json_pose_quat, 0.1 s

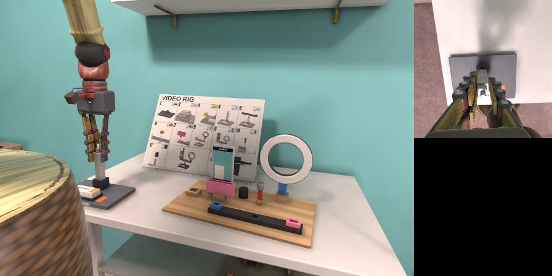R 495 114 916, 1 0 -100, -3 -100 0, 19. Camera -148 -388 1142, 94 27 -22, 28 -96 3
{"arm": {"position": [0.495, 0.114, 0.916], "rotation": [0.001, 1.000, -0.017, 0.004], "gripper": 0.019}}

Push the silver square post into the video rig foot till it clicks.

{"arm": {"position": [0.495, 0.113, 0.911], "gripper": 0.009}}
